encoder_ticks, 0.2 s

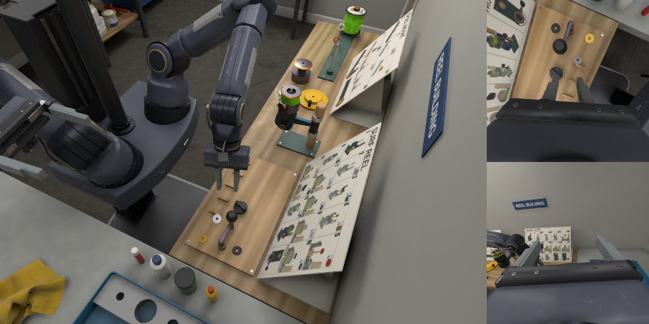R joints 15 -72 -20 135 32 46 114, 215 -310 413, 99 13 -7, 13 -99 -2, 110. L joints -3 52 48 103 119 -51 7, 409 -89 108, 12 -28 -95, -96 -27 -4, 35. Torso joints 492. Base. Camera 624 -494 802, -24 57 -79, 91 41 2
2215,1224,1819,3588,2412,2576,3347,110,2013,2638,2596,3226,3407,1465,2124,35,492,0,0,2048

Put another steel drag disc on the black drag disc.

2214,1224,1819,3588,2412,2575,3346,110,1963,2723,2597,3148,3413,1421,2035,35,492,0,0,2048
